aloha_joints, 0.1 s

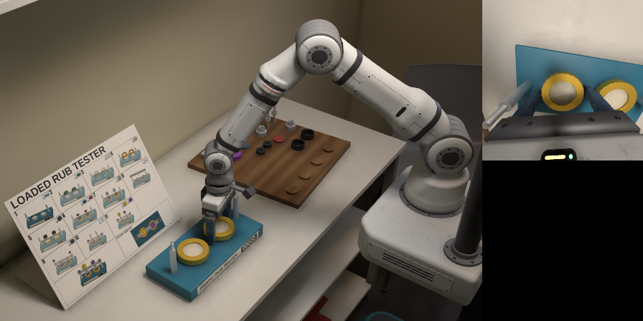R joints -34 47 102 0 30 -160, 509 301 68, 0 0 -100, -24 97 0, 89. Torso joints 537. Base. Camera -286 1307 1203, 47 -66 -58, -81 -59 1
[-0.590, 0.823, 1.788, 0.000, 0.525, -2.792, 0.81, 0.537, 0.000, 0.000, 0.000]

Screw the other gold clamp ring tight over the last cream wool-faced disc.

[-0.590, 0.824, 1.789, 0.000, 0.522, -2.811, 0.81, 0.537, 0.000, 0.000, 0.000]
